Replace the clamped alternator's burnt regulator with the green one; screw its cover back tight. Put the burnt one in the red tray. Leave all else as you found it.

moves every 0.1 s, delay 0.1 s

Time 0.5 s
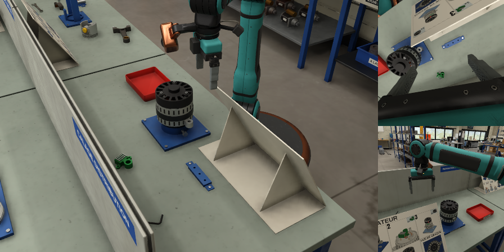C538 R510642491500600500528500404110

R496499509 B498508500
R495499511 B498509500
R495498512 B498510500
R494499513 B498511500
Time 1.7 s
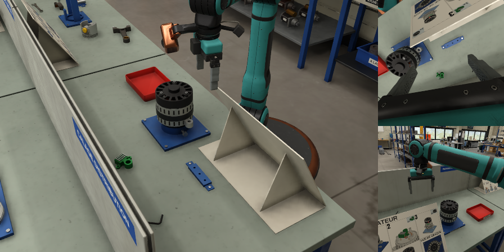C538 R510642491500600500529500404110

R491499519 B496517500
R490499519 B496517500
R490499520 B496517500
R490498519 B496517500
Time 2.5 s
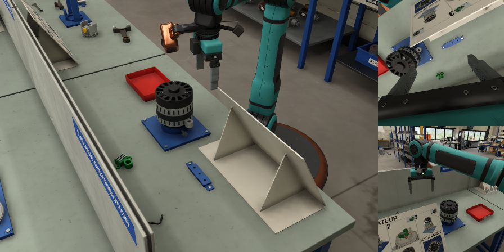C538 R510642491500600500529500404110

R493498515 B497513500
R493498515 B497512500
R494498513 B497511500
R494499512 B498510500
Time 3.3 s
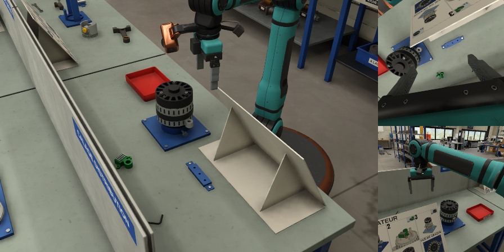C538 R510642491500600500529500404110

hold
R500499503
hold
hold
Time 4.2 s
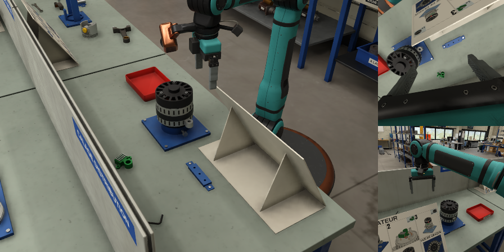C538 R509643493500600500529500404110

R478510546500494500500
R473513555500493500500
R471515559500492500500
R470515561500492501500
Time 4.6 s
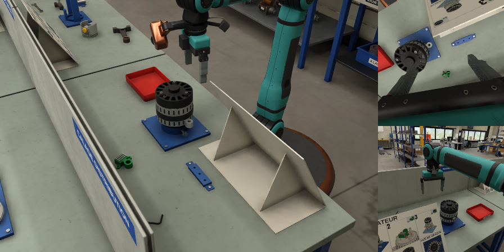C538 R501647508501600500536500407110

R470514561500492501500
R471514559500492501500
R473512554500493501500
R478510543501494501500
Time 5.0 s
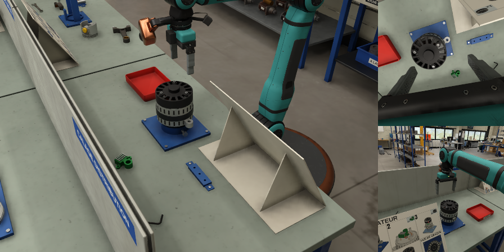C538 R490652528501600499545499411110

R485507532501496501500
R492504518
hold
hold
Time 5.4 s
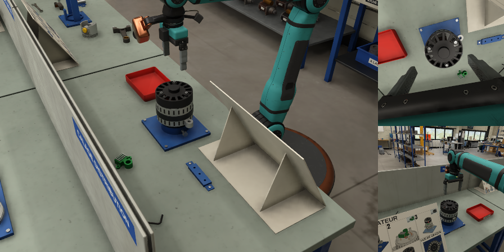C538 R485655539501600499549499413110

hold
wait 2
R501498501
R502498501
hold
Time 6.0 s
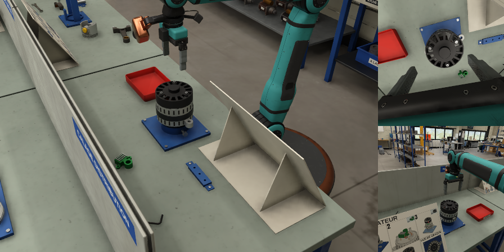C538 R485655539500600500549500413110

hold
hold
R501503502500512500487
R500509505500526500465
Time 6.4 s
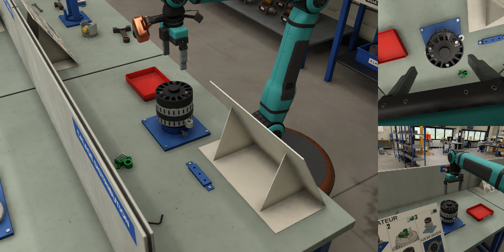C538 R485655539500600500548500413110

R500515509500542500500
R500519511500552500471
R500522512501559500500
R500522513501561500480
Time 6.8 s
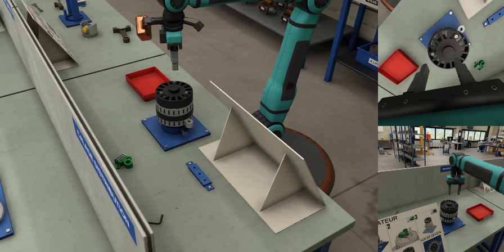C538 R485660542500600499500499400053

R500523512501561500500
R500522512500561500485
R500523510500561500500
R500523509501561500500
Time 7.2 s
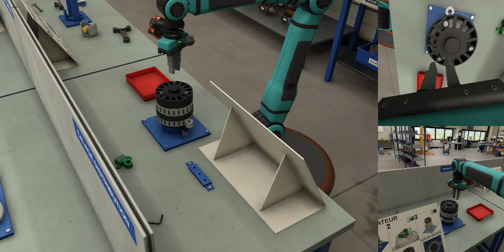C538 R485668546500600499433500426020

R500523506501558500500
R500521504501553500500
R500518502500545500500
R501514501500536500497
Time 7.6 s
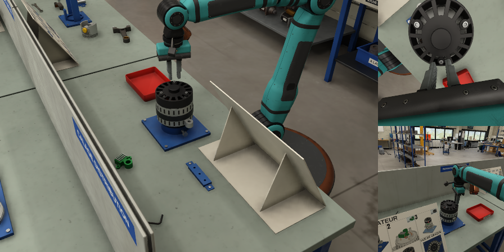C538 R484676548500600500401500485020

R501508501500522500500
R501503500
hold
R501499500500500500500
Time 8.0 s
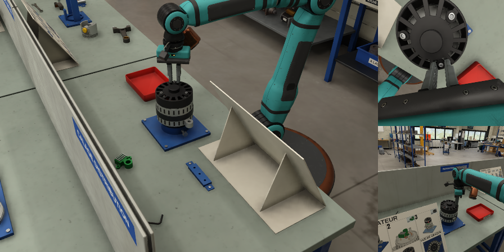C538 R484679548500600500401500511017

hold
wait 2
R501499500500477500483
R501500500500455500500
R501500500500437500500
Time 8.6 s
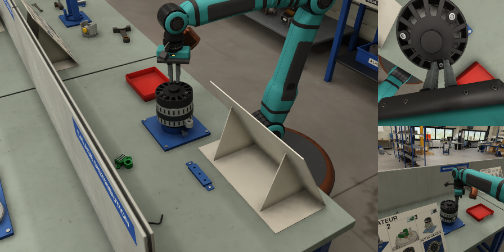C538 R484679548500600500400500506008

R501500500500433500500
R501499500500432500500
R501499500500432500500
R501499501499432500500
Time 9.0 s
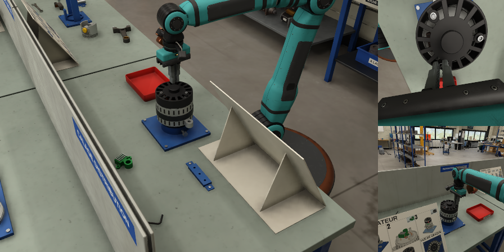C538 R484679548500600500424500435008

R501500501499432500500
R501500501499432500500
R501499501500432501500
R501500501500432500500
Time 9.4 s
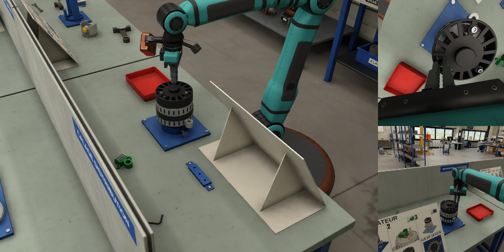C538 R484679548500600500497500400008

R501500501499432500500
R501500501499432500500
R501500501499432500500
R501499501500432500500
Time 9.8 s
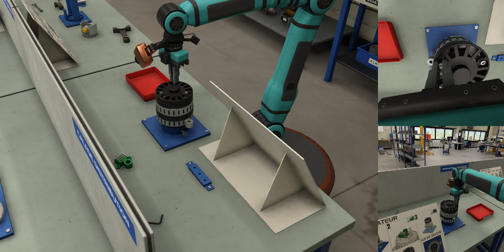C538 R484679548500600500571500430008

R501499501500432500500
R501499501500432500500
R501500501500432500500
R501500501500432500500
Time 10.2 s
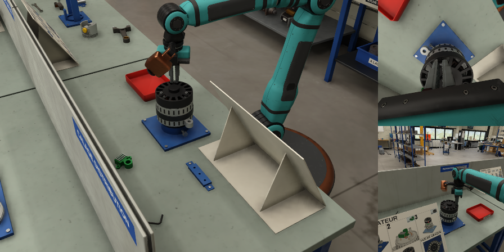C538 R484679548500600500600500504008

R501499501500432500500
R501499501500432499500
R501499501500432500500
R501499501500432500500
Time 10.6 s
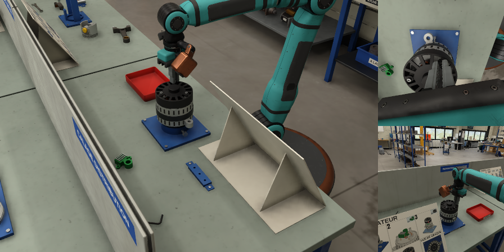C538 R484679548500600500565500576008

R501500501500436500500
R501500501501455500500
hold
hold
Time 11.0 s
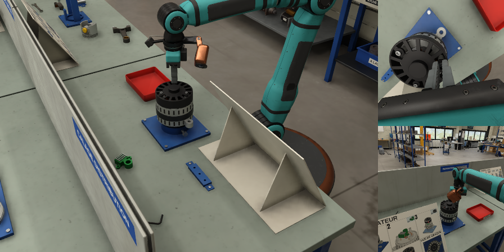C538 R484679548500600499495501600008

hold
R501500501500500500500
hold
hold
R501499500500500500500
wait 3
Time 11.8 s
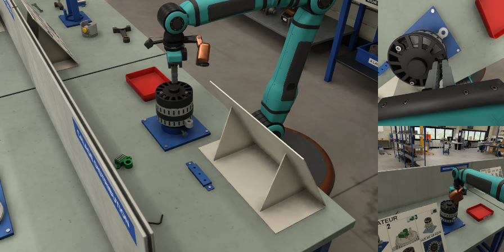C538 R484679548500600500489500599008

R501499501500522500510
R501499501500544500500
R501500501500561500500
R501500500500565500500
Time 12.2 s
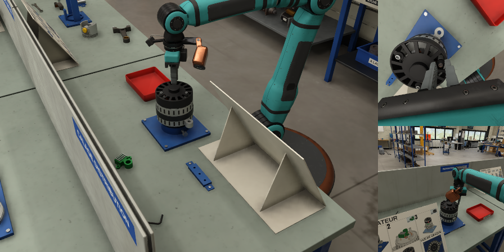C538 R484679548500600500519500598018

R501499500500566500500
R501499500500566500500
R501499500500566500500
R501499500500567500500
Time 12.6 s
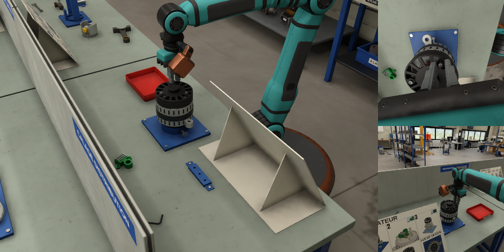C538 R484679548500600500584499555018

R501499500500567501500
R501499501500567501500
R501499501500566501500
R501499501500566500500
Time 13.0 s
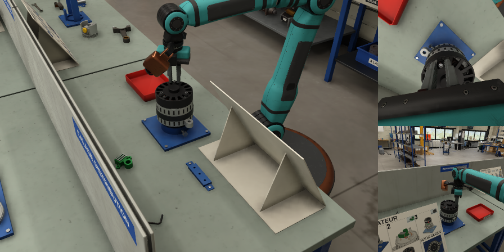C538 R484679548500600500597500477018

R501499500500566500500
R501499500500567500500
R501499500501567501500
R501499500501567500500
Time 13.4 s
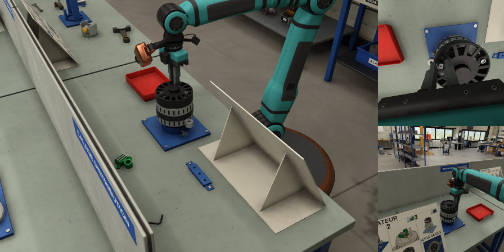C538 R484679548501600500551499414018

R501499500501566500500
R501499500500566500500
R501499500500566500500
R501499501500567500500
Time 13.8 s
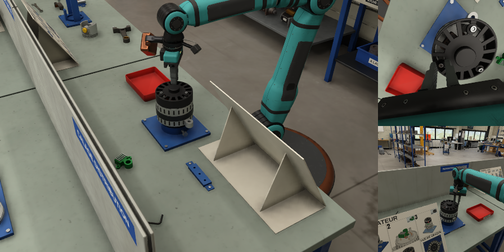C538 R484679548500600500474500404018

R501499501501567500500
R501499501501567500500
R501499500501566500500
R501499500500566500500
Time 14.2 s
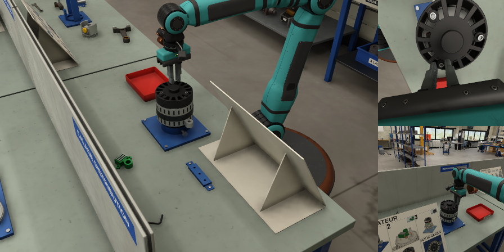C538 R484679548500600500412500453018

R501499500500566500500
R501499500500567500500
R501499500500567499500
R500499500500567499500
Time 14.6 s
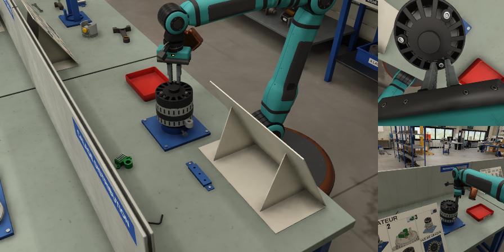C538 R484679548499600500405499530018

R500499500500558500500
R501499500500537500500
R501499501500508500482
R501499501499475500500
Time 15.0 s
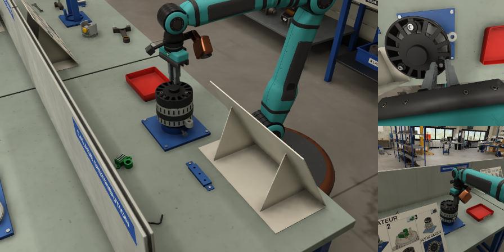C538 R484679548500600500440500580016

R501499500499451500500
R501499500500437500500
R501499500500434500500
R501499500500433500500
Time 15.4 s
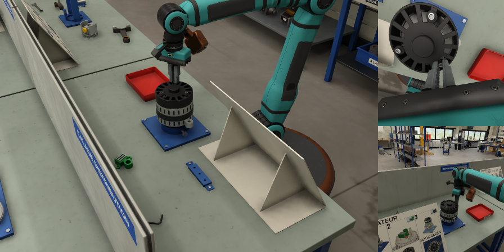C538 R484679548500600500407500536009

R501499500500433500500
R501499500500433501500
R501499500500434501500
R501499500500434501500
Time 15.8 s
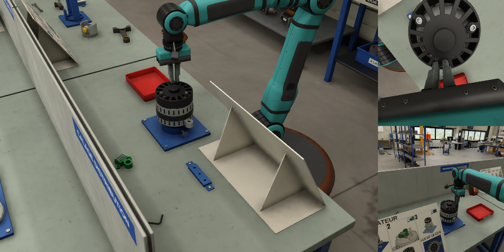C538 R484679548500600500410500457009

R501499500500434500500
R501499500499433500500
R501499500499433500500
R502499500499433500500
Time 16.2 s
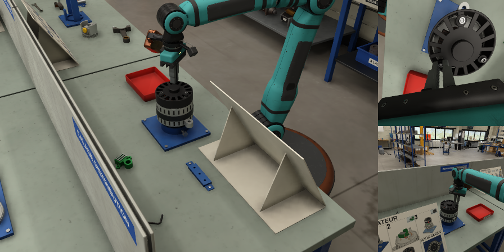C538 R484679548500600500468500405009

R502499500499434500500
R502499501499434500500
R502499501499434500500
R502499501499433500500
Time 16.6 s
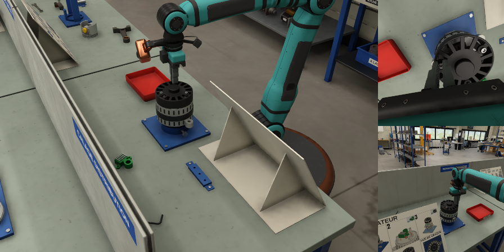C538 R484679548500600500546500411009

R501499501500433500500
R501499501500433500500
R501499501500434500500
R501499501500434500500
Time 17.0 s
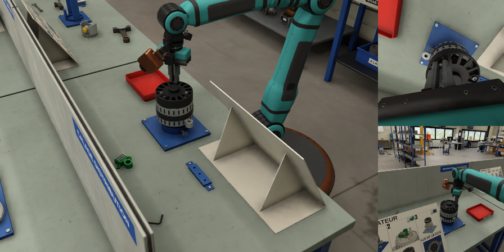C538 R484679548500600500596500472009

R501499501500434499500
R501499501500433499500
R501499501500433499500
R501499501500434500500
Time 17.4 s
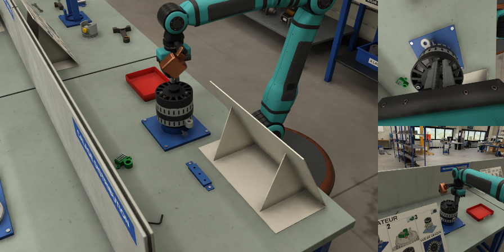C538 R484679548500600500587500550009

R501499501500434500500
R501499501500434500500
R501499501500434500500
R501499501500449500500
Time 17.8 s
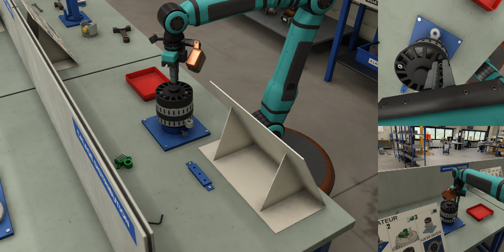C538 R484679548500600500525500597009

R501499501500471500500
hold
hold
hold
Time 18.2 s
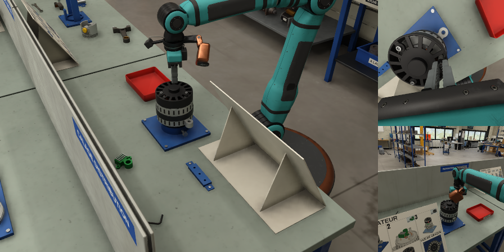C538 R484679548500600499489501599009

R501499501501522500510
R501499501501545500508
R501499500500562500500
R501499500500566500500
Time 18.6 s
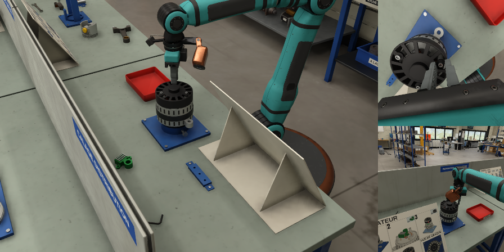C538 R484679548500600500521500598017

R501499500500567500500
R501499500500567500500
R501499500500567500500
R501499500500566501500
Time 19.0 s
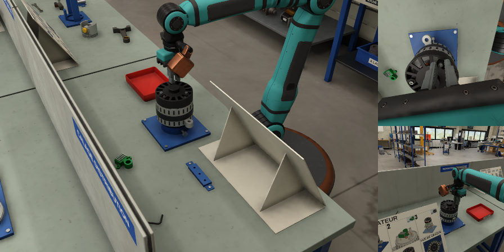C538 R484679548500600500585499553017

R501499501500566501500
R501499500500566501500
R501499500500567500500
R501499500500567500500
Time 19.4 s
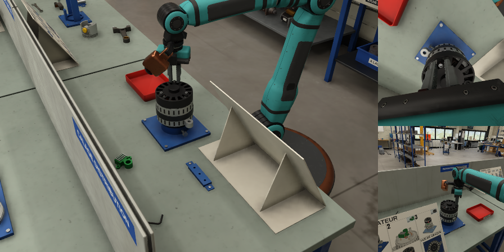C538 R484679548500600500597500476017

R501499501500567500500
R501499501500566501500
R501499500501566501500
R501499500501566500500
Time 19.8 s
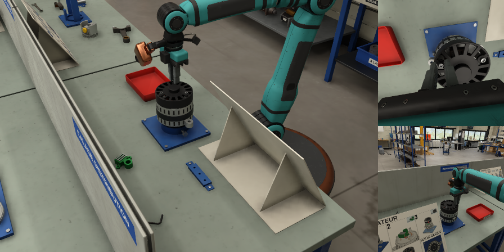C538 R484679548500600500549500413017

R501499500500567500500
R501499500500567500500
R501499500500567500500
R501499500501566500500
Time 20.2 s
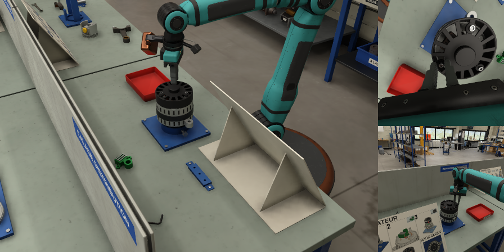C538 R484679548500600499471500404017

R500499501501566500500
R501499501501566500500
R501499500500567500500
R501499500500567500500
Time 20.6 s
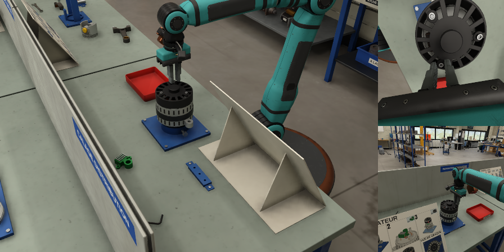C538 R484679548500600500411500454017

R501499500500567500500
R501499500500566499500
R501499500500566499500
R501499500500566500500
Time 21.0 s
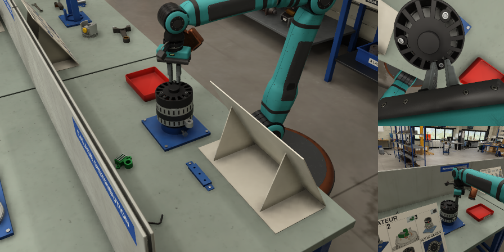C538 R484679548500600500405500532017

R501499501500556500500
R501499501500535500500
R501499501500505500483
R500499500500473500500
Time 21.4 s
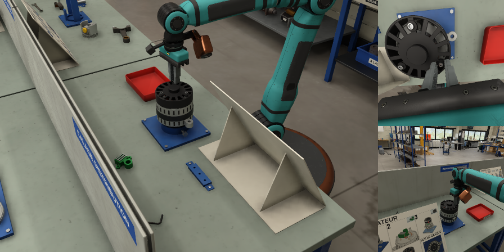C538 R484679548500600500440500580017

R501499500499449500500
R501499500499437500500
R501499500500433500500
R501499500500433500500
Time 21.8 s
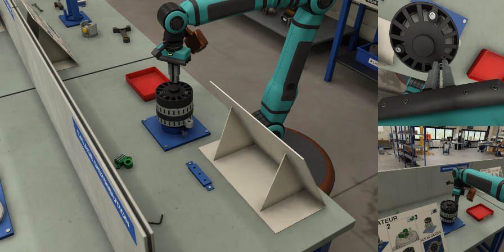C538 R484679548500600500406500535008

R501499500500433500500
R501499500500433500500
R501499500500433501500
R501499500500434501500
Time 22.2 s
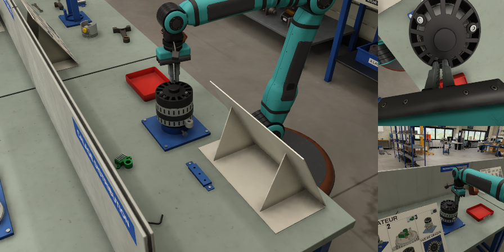C538 R484679548500600500410500456008

R502499500499434500500
R502499500499434500500
R502499500499433500500
R502499500500433500500
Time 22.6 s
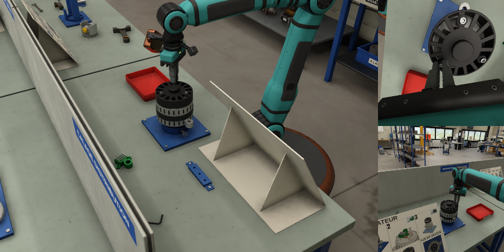C538 R484679548500600500470500405008

R502499500500433500500
R502499501500434500500
R502499501499434500500
R502499501499434500500
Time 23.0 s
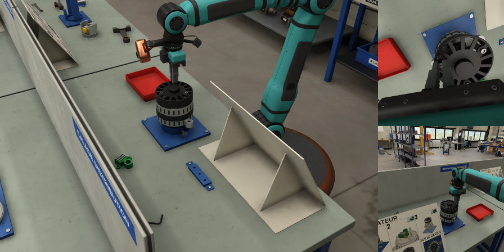C538 R484679548500600500548500412008

R502499501500433500500
R502499501500433500500
R502499501500433500500
R502499501500434499500
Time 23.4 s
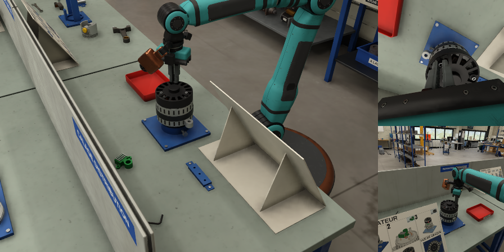C538 R484679548499600500597501474008

R501499501500434499500
R501499501500434499500
R501499501500433500500
R501499501500433500500
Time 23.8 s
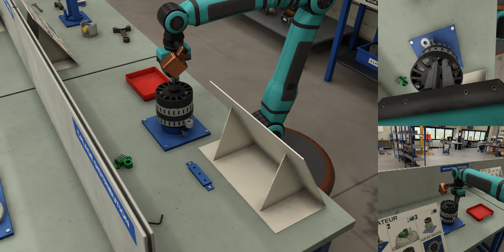C538 R484679548500600500586500551008

R501499501500433500500
R501499501500434500500
R501499501500435500500
R501499501500452500500
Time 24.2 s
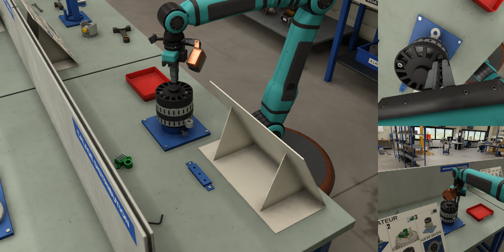C538 R484679548500600499523501597008

R500499501501473500500
hold
hold
hold
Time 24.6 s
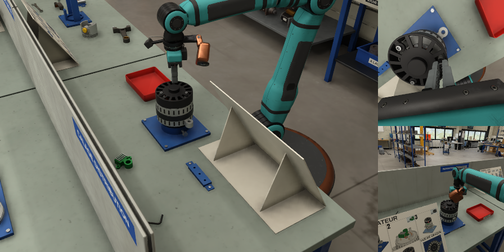C538 R484679548500600500489500599008

R500499501500523500510
R500499501500545500500
R501499500500563500500
R501499500500566501500
